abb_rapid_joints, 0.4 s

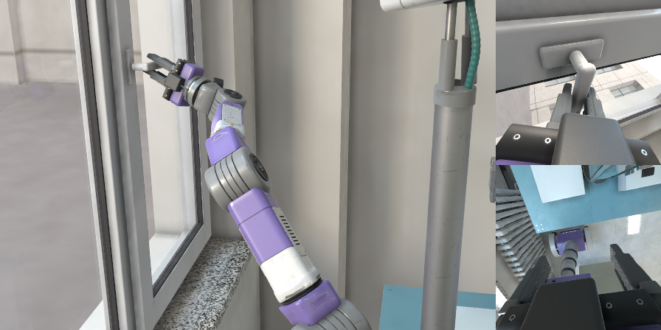R joints -1 26 20 66 -28 96 19, 482 -172 527, 0 0 -100, 0 -100 0, 94. L joints 49 21 42 65 -145 55 172, 494 645 795, 34 87 34, 14 -41 90, 22. Torso joints 415. Camera -1061 52 1153, 91 22 -35, 22 -97 -3
T_ROB_R: MoveAbsJ [-1.5,26.1,20.0,66.0,-27.5,96.0,18.8], vmax, fine, tool0;
T_ROB_R: g_MoveTo 94.0;
T_ROB_L: MoveAbsJ [49.5,20.6,41.6,65.3,-144.8,55.3,172.5], vmax, fine, tool0;
T_ROB_L: g_MoveTo 21.9;
Set_torso [414.8];

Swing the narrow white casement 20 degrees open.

T_ROB_R: MoveAbsJ [-1.4,26.3,20.0,65.6,-27.6,96.1,18.6], vmax, fine, tool0;
T_ROB_L: MoveAbsJ [56.8,29.4,63.3,61.4,-157.9,61.9,172.4], vmax, fine, tool0;
T_ROB_L: g_MoveTo 0.0;
